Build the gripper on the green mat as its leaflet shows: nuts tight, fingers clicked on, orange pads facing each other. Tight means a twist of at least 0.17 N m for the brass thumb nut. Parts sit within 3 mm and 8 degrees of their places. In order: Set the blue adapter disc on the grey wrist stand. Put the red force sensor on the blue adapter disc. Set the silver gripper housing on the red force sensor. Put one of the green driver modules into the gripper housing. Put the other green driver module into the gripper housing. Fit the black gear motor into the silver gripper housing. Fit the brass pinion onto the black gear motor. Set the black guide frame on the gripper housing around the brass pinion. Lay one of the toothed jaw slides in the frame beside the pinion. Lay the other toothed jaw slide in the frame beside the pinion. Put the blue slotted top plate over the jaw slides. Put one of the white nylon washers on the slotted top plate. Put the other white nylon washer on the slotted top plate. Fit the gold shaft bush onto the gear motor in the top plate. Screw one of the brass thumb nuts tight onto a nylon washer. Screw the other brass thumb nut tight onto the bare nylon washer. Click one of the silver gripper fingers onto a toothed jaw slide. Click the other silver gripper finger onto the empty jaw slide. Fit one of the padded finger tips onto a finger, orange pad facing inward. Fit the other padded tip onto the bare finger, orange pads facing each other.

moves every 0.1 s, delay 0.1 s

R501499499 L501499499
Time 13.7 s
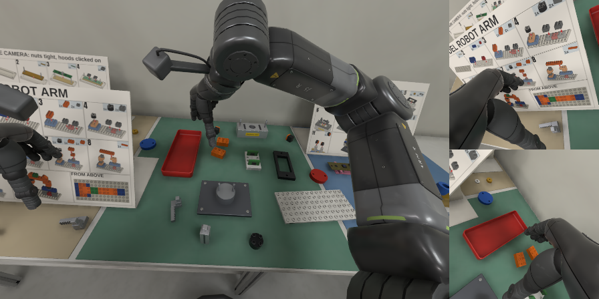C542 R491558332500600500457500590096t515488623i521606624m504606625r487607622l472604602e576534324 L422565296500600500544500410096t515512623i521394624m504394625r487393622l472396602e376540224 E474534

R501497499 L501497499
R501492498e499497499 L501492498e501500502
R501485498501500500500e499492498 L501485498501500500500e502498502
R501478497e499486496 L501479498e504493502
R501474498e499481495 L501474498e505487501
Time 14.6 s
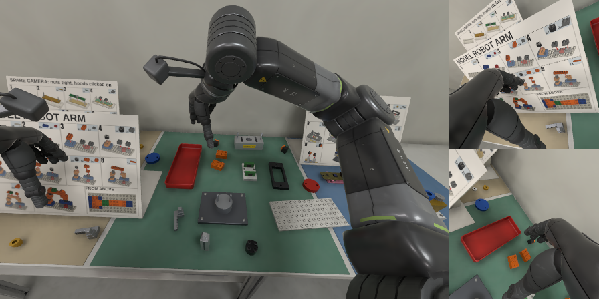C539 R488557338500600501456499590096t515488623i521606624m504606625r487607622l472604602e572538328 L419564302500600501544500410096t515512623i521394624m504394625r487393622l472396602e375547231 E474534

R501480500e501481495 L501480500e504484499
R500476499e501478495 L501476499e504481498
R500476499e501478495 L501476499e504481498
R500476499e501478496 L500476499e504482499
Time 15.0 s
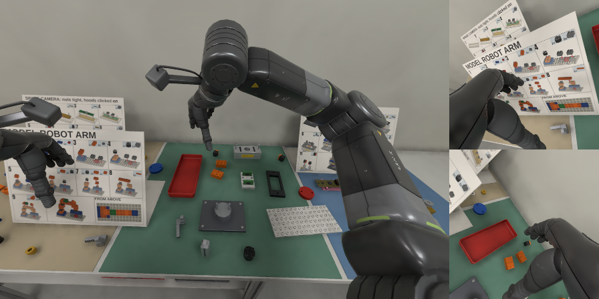C537 R486559342500600500456500590096t515488623i521606624m504606625r487607622l472604602e570539331 L416566306500600501544501410096t515512623i521394624m504394625r487393622l472396602e375550235 E474534

R500476499e501477496 L500476500e504481499
R500475500e501476496 L500475500e504480499
R500475500e501476496 L500475500e504480500
R501477500e501479497 L501477499e503483500
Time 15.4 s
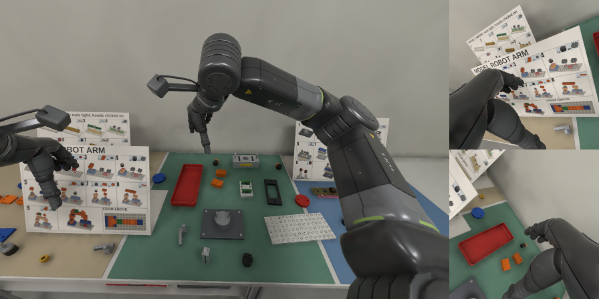C536 R484560346500600500456500590096t515488623i521606624m504606625r487607622l472604602e568541333 L414567310500600501544501410096t515512623i521394624m504394625r487393622l472396602e374553238 E474534

R501479499e501480498 L501479499e503484501
R500477499e500479498 L500477499e503483501
R500478499e500479498 L500478500e503484501
R500479499e500480499 L500479499499500499500e503485502
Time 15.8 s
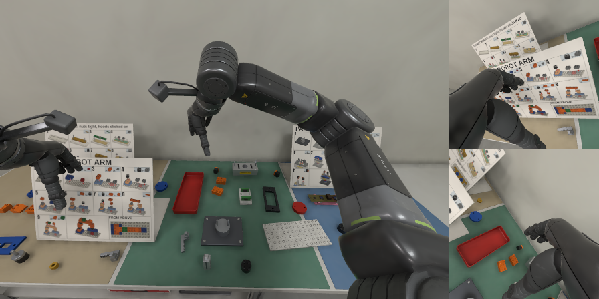C535 R482561349500600501456499590096t515488623i521606624m504606625r487607622l472604602e567542334 L413568313500600501544501410096t515512623i521394624m504394625r487393622l472396602e374556241 E474534

R500480500e501480499 L501480499e503486502
R500484500e501483499 L501484499500500500500e503490502
R501491499499500500500 L501491499e502496502
Le502503503
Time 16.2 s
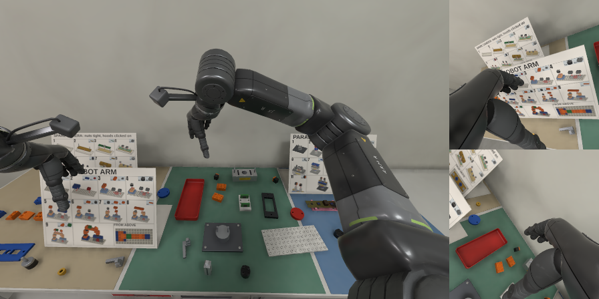C534 R481563351500600501456500590096t515488623i521606624m504606625r487607622l472604602e566543335 L412570314500600500544500410096t515512623i521394624m504394625r487393622l472396602e375560243 E474533

R501497499 L500497499
hold
hold
hold
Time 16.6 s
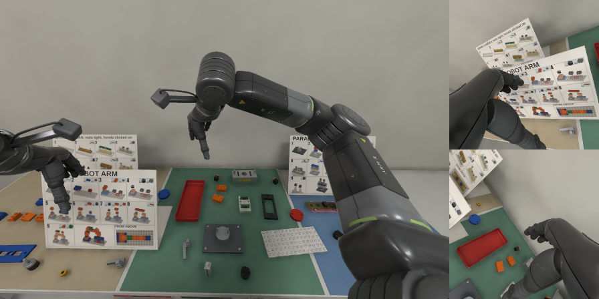C534 R482564351500600499456501590096t515488623i521606624m504606625r487607622l472604602e566544335 L412571314500600500544500410096t515512623i521394624m504394625r487393622l472396602e375562243 E474534

hold
R500499498
R500500497499501501500
R500501495497501503500
R499502494494502505500
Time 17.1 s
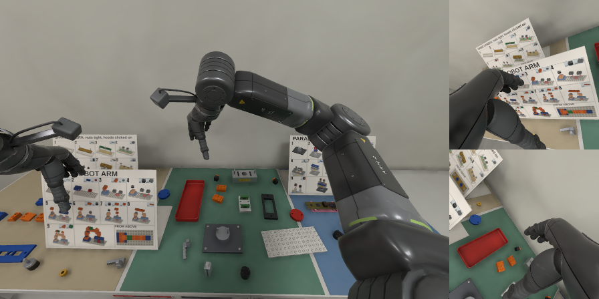C534 R481564350499600499457501590096t515488623i521606624m504606625r487607622l472604602e566544335 L412570314500600500544500410096t515512623i521394624m504394625r487393622l472396602e375561244 E474534

R498503491491503506500
R498504489488504508500
R497505486486504510500e508507499
R497504484484506511500e511506498
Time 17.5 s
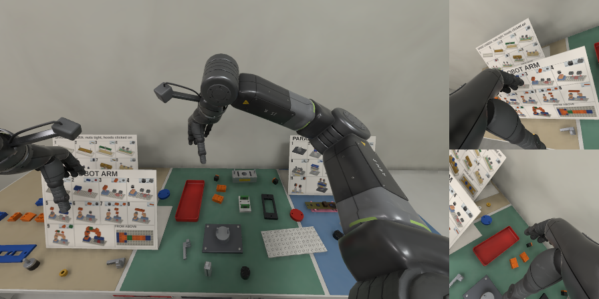C534 R480566346490598486460509591096t515488623i521606624m504606625r487607622l472604602e568546335 L412570314500600500544500410096t515512623i521394624m504394625r487393622l472396602e375561243 E474534

R497503481481507512500e511508498 L501499499
R497501479477509513500e511510498
R497498478474510514500e513510497
R497496477472511514500e515509496
